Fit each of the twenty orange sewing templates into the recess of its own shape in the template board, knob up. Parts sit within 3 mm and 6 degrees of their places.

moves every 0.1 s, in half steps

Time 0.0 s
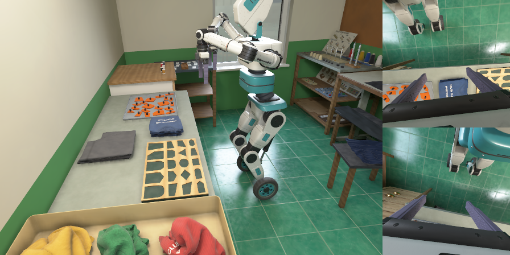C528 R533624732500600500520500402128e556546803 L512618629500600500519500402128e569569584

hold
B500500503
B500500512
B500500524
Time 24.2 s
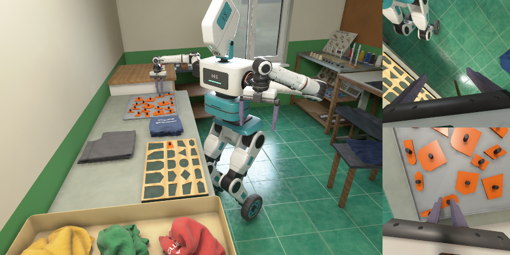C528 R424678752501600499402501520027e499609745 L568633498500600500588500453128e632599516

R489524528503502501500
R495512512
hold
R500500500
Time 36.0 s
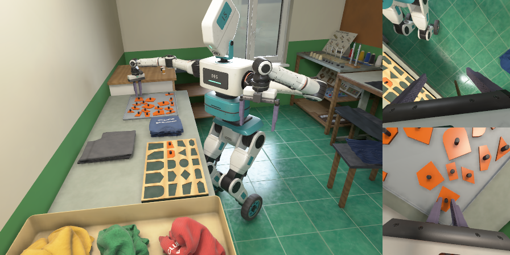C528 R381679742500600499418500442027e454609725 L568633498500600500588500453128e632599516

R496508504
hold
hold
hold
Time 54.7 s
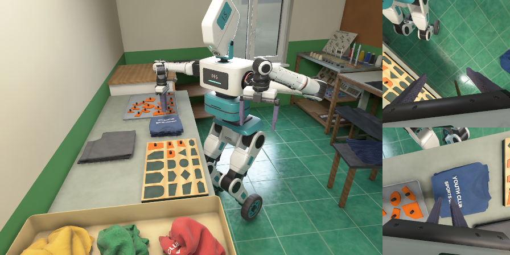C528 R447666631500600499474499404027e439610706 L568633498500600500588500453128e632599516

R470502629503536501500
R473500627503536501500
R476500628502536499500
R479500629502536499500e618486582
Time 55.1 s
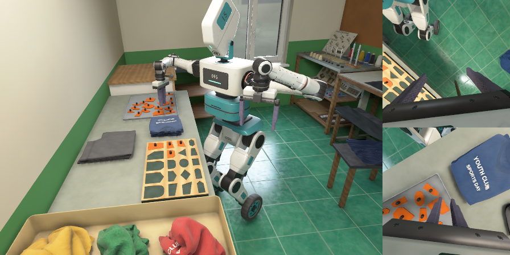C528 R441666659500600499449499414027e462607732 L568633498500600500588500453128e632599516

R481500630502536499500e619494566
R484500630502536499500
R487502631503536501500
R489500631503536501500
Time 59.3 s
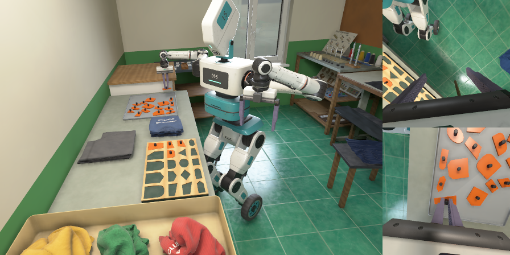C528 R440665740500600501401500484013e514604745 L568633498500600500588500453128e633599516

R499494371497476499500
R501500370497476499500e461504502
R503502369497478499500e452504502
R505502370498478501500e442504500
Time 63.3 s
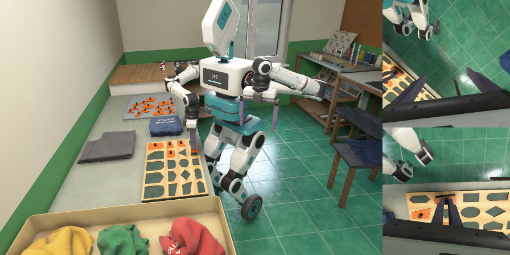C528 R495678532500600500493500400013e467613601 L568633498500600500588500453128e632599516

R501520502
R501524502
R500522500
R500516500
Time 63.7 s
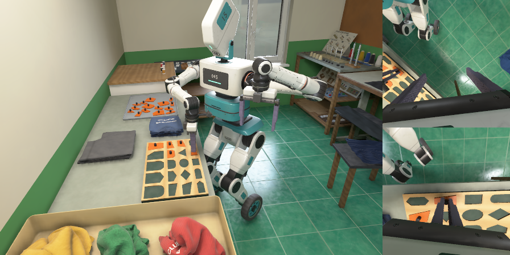C528 R495683532500600500493500400013e468615601 L568633498500600500588500453128e632599516

R500510500
hold
R500502500
hold
hold
R500502500500500500514
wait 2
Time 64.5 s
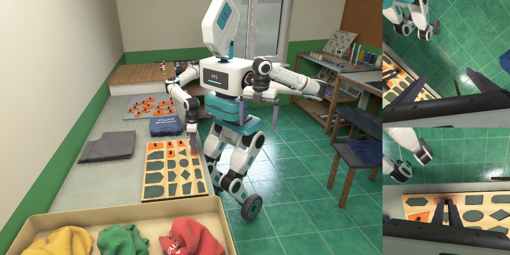C528 R495684532500600500493500400013e468616601 L568633498500600500588500453128e632599516

hold
hold
hold
R500492500
R499480503
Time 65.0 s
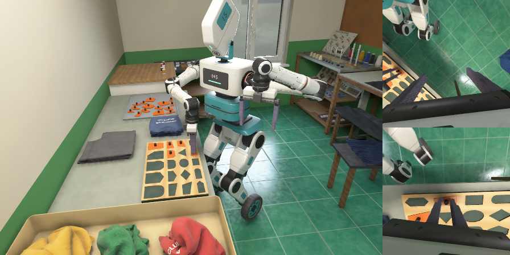C528 R495684532500600500494500400027e468616601 L568633498500600500588500453128e632599516

R495464512
R486448529500502500500
R474438555500506500500
R463440583500510500500
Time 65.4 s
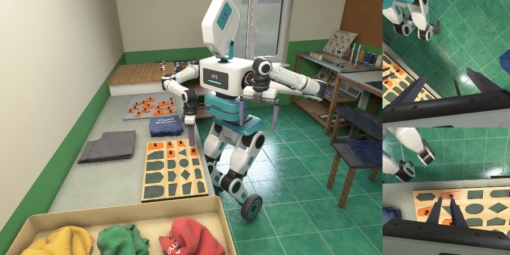C528 R492674538499600500492500400027e460611606 L568633498500600500588500453128e632599516

R455452603502512499500
R449468614502512499500
R447484620502512499500
R447496622502512499500
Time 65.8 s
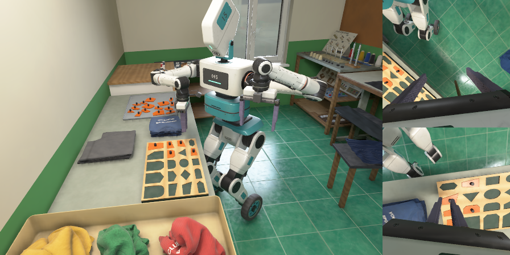C528 R482666562499600499483498401027e442608625 L568633498500600500588500453128e632599516

R447500620504512498500
R447502620504512498500
R448502621504512498500
R448502621502512499500
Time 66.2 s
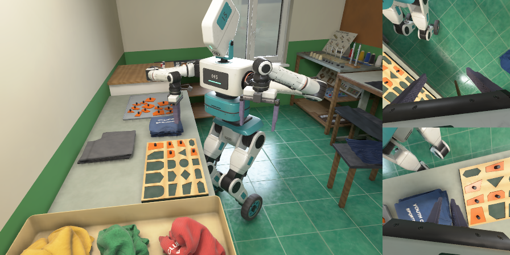C528 R470666588500600499474499403027e431610652 L568633498500600500588500453128e632599516

R446502620503512501500
R446502620504512500500
R447500620504514498500
R448500621502514499500
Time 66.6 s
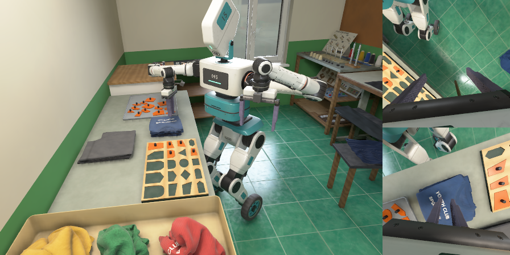C528 R459666614500600499465499406027e431611683 L568633498500600500588500453128e632599516

R448502621502512499500
R446502620504512500500
R446500620503512501500
R447500620502512499500
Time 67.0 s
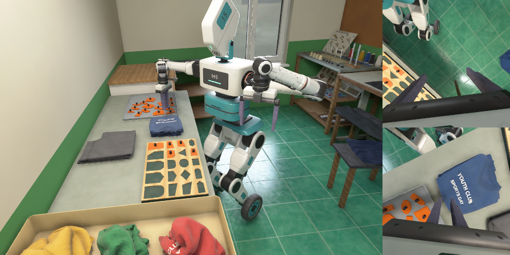C528 R448666640500600499457499410027e445610715 L568633498500600500588500453128e632599516

R447500620502512499500
R446502620503512501500
R446500620503512501500e594490569
R447500620503512501500
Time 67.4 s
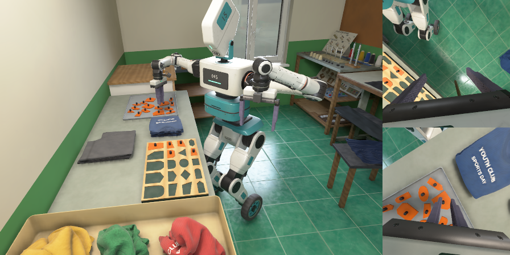C528 R436666666500600499449500414027e466606734 L568633498500600500588500453128e632599516

R447500618503512501500
R447500618503514501500
R447500620501514502500e549498518
R446500620501512502500e535502512
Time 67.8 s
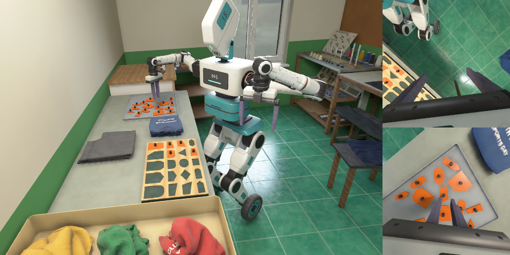C528 R425666692500600499441500420027e481605741 L568633498500600500588500453128e632599516

R445506619503512501500e524498508
R447514618503512501500e511500504
R447524615501512502500e500502500
R449536610501512502500e492500497
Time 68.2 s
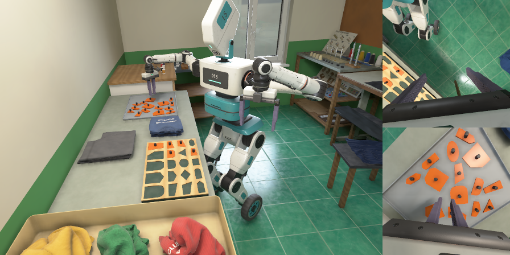C528 R414669717500600499434499425027e485605742 L568633498500600500588500453128e633599516

R456544595503510501500e484502495
R462546577503508501500e481506494
R471540554503506501500
R480530532
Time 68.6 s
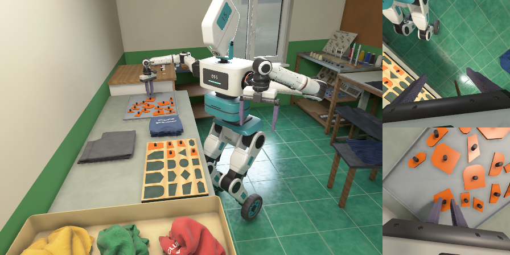C528 R406678735501600499429500429027e481606741 L568633498500600500588500453128e632599516

R490518516
R496508506
R498502501501502502500
hold
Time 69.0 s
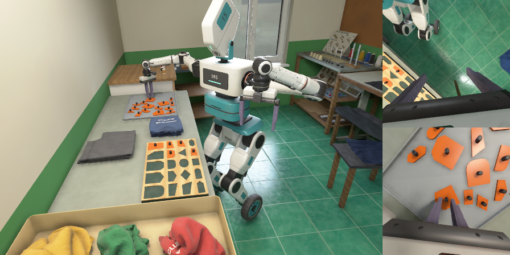C528 R405680737500600500429500430027e480606741 L568633498500600500588500453128e632599516

hold
R499508498
R499518498
R499522498
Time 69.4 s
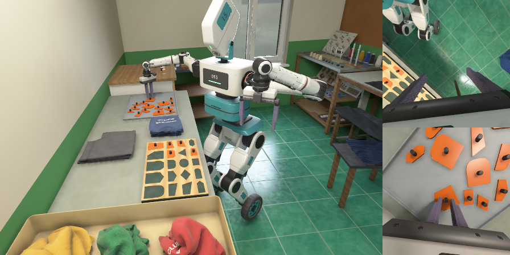C528 R405682737500600500428500430027e480606741 L568633498500600500588500453128e632599516

R498520501
R500514500
R500510500
R500506500
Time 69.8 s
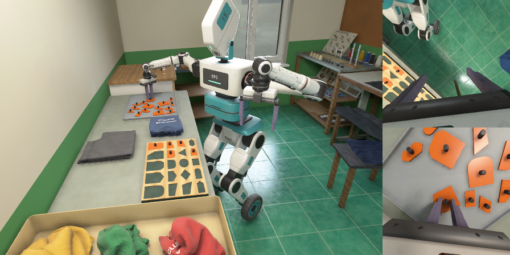C528 R405686737500600500428500430027e479607741 L568633498500600500588500453128e632599516

hold
hold
R500500500500500500480
hold
hold
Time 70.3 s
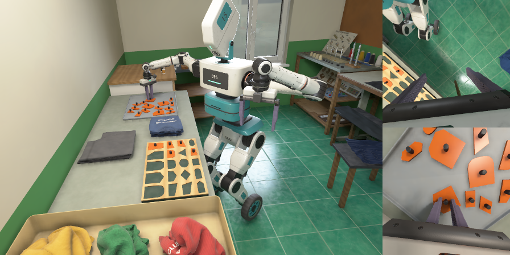C528 R405686737500600500428500430023e479607741 L568633498500600500588500453128e632599516

hold
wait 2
R500498500
R500488500
R500474500
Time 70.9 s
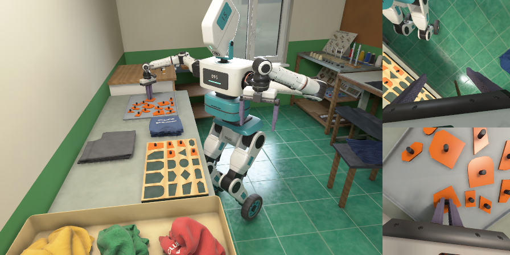C528 R405685737500600500428500430013e479606741 L568633498500600500588500453128e632599516

R500456500
R500440500e505500502
R500430500
R500426500
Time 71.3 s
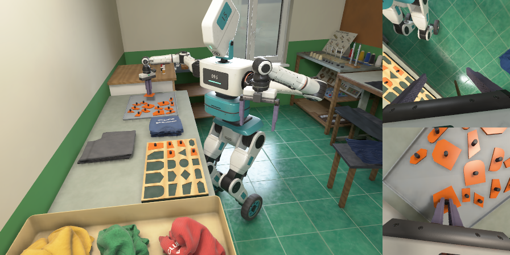C528 R405673737499600500428499430013e480606741 L568633498500600500588500453128e632599516

R500428500
R500434500
R500452500
R500468500
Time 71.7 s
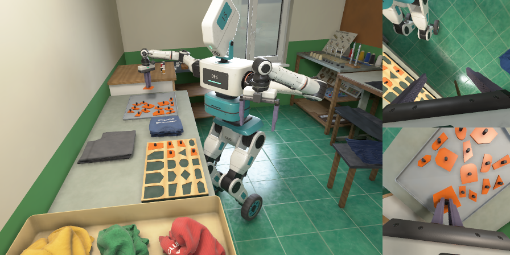C528 R405659737500600500428500430013e479604740 L568633498500600500588500453128e632599516

R500484500
hold
hold
hold
B499500505
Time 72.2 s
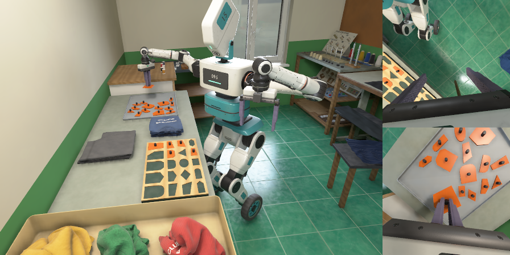C528 R405657737500600500428500430013e479603740 L568633498500600500588500453128e632599516

B499500514
B500500525
R498500496 L502500499 B500500535
B500500544
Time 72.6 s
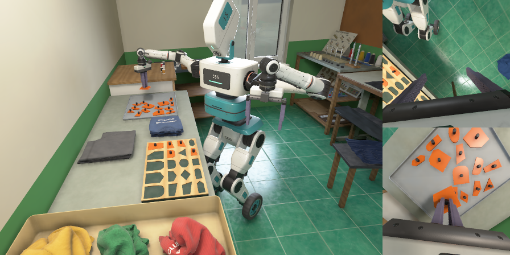C528 R398657726500600500433500425013e472603735 L577633499500600500591500460128e640599522

B500500553
R500498500 B500500560
R499498498500498500500 B500500566
L503500501 B500500572
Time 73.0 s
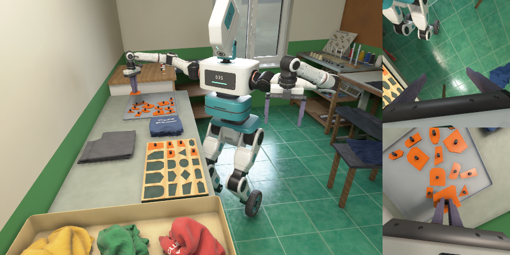C528 R384657696500600500448500415013e454603718 L600633505500600500597500476128e659599538

B500500576
B500500578
R499500498 B500500579
B500500580
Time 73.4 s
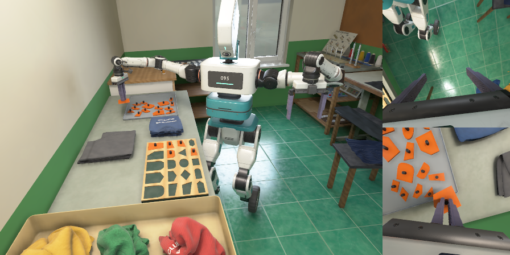C528 R373657654500600500470500405013e437603691 L629633519500600500600500500128e678600565

B500500578
B500500575
R501500502 B500500571
B500500566
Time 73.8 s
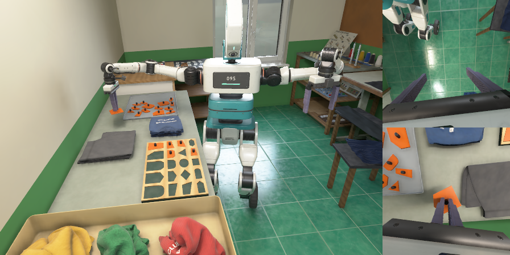C528 R373657611500600500492500400013e426603662 L653633538500600500597500523128e690600594

B500500559
B500500551
B500500543
R499500503 L499500498 B500500534
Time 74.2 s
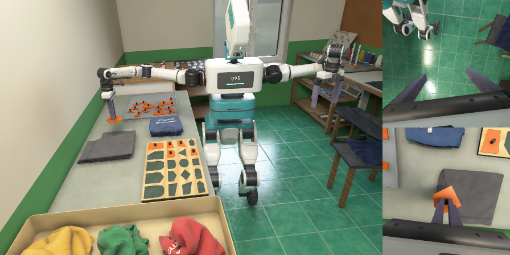C528 R379657582500600500508500400013e423603641 L666633555500600500593500538128e694600616

B500500524
B500500514
R499500503e497508499 L497500499
hold
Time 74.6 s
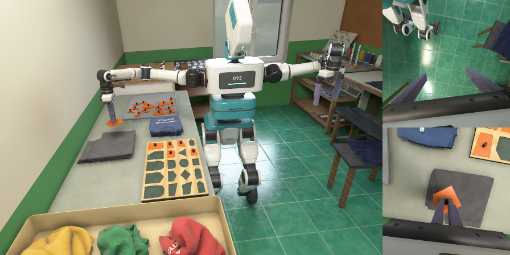C528 R381657574500600500513500401013e423604635 L670633560500600500591500543128e694599623

hold
hold
hold
R500500500500502500500
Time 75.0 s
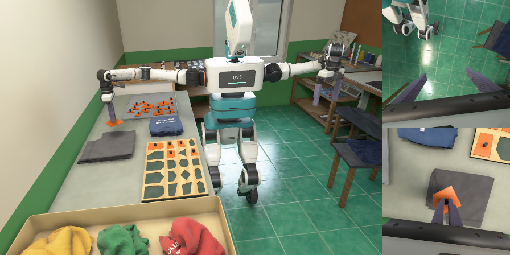C528 R381657575500600500513500401013e422604635 L670633560500600500591500542128e694598623

hold
hold
B502500500
B509500500
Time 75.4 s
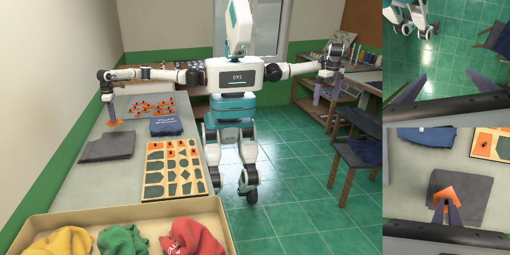C528 R381657574500600500512500401013e423604635 L670633560500600500591500542128e694598623

B521500500
B535500500
B546500499
B554500499
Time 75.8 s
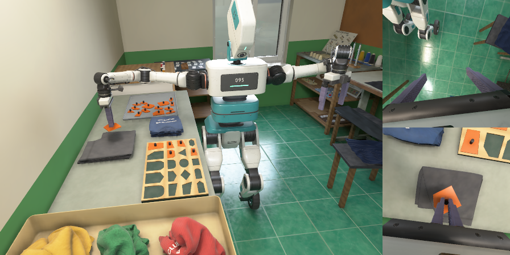C528 R382657558500600500512500401013e424604622 L671633543500600500591500542128e696598609

B560500500
B563500500
B563500499
B561500499
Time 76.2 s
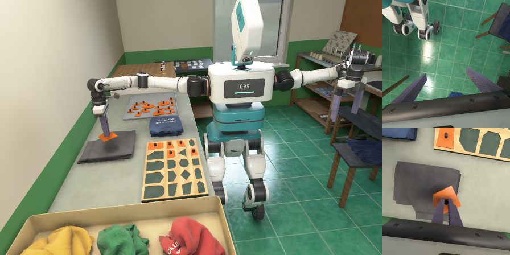C528 R384657531500600500512500401013e426604595 L673633515500600500591500542128e698598582

B556500500
B549500500
B539500500
B528500500
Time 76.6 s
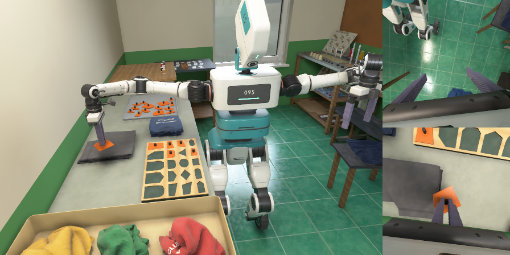C528 R386657511500600500512500401013e427604573 L674633495500600500591500542128e699598560

B515500500
B505500497
B499500491
B499500480
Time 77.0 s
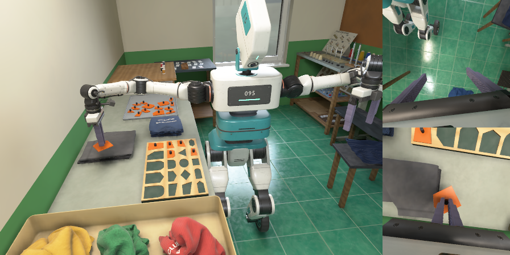C528 R385657512500600500510500401013e428604571 L673633491500600500591500540128e699598554

R498500501 B500500469
R498500501 L499500498 B501500458
L499500498 B501500449
R501500502 B500500441
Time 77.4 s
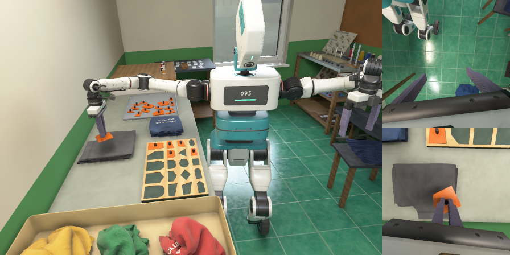C528 R379657537500600500497500400013e429604587 L662633477500600500596500528128e697598538

R501500502 B500500434
L498500501 B500500429
R499500503 L497500499 B500500425
B500500422
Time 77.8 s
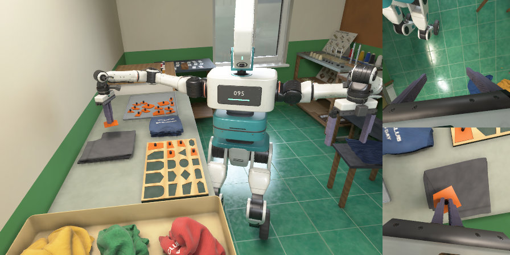C528 R377657578500600500475500403013e437604615 L640633457500600500600500506128e688598510

B500500421
B500500422
B500500425
B500500429
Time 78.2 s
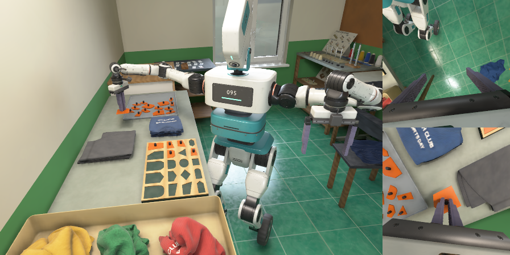C528 R385657620500600500453500412013e452604643 L613633441500600500598500483128e671598482

B500500434
B500500441
R499500498 B500500449
L502500499 B500500459
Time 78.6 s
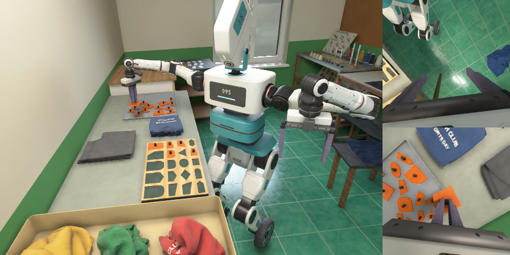C528 R397657649500600500439500421013e468604661 L591633435500600500594500466128e654598463

B500500469
R501498497 B500500480
L503500501 B500500491
R498500496
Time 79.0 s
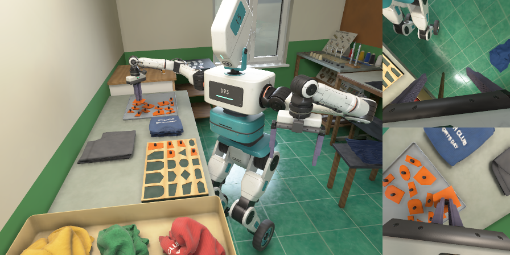C528 R402657657500600500435500424013e475604667 L584633433500600500592500461128e648598457

hold
hold
hold
R505508487500502500500
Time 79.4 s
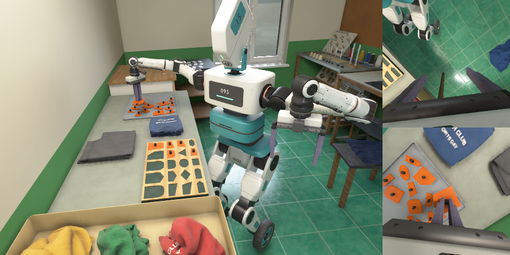C528 R401657656500600500435500424013e474604667 L585633433500600500592500461128e648598457

R509518469500506500500
R516526443500514500500
R523530420500518500500
R528524399500522500500
